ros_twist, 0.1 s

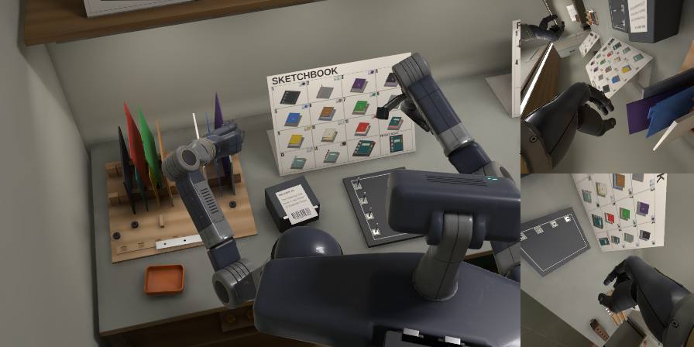R 630 1 290, -10 -65 -75, 73 47 -50, 9, tips 15 30 124, 15 64 126, 6 44 74, -10 40 66, -21 39 60. L 556 513 242, 84 33 -42, -33 94 7, 12, tips 15 -34 125, 24 -60 125, 6 -60 125, -10 -41 66, -21 -39 60. Base. Camera -486 124 1422, 61 18 -77, 23 -97 -4

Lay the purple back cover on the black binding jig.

right_twist: {linear: {x: 0.000, y: 0.000, z: 0.000}, angular: {x: 0.00, y: 0.00, z: 0.00}}
right_gripper: {position: 0.009}
right_thumb: {thumb_x: 0.000, thumb_y: 0.000, thumb_z: 0.000}
right_index: {index_x: 0.000, index_y: 0.000, index_z: 0.000}
right_middle: {middle_x: 0.000, middle_y: 0.000, middle_z: 0.000}
right_ring: {ring_x: 0.000, ring_y: 0.000, ring_z: 0.000}
right_little: {little_x: 0.000, little_y: 0.000, little_z: 0.000}
left_twist: {linear: {x: 0.018, y: 0.001, z: -0.016}, angular: {x: 0.00, y: 0.00, z: 0.00}}
left_gripper: {position: 0.011}
left_thumb: {thumb_x: 0.000, thumb_y: 0.000, thumb_z: 0.000}
left_index: {index_x: 0.000, index_y: 0.000, index_z: 0.000}
left_middle: {middle_x: 0.000, middle_y: 0.000, middle_z: 0.000}
left_ring: {ring_x: 0.000, ring_y: 0.000, ring_z: 0.000}
left_little: {little_x: 0.000, little_y: 0.000, little_z: 0.000}
cmd_vel: {linear: {x: 0.000, y: 0.000}, angular: {z: 0.00}}
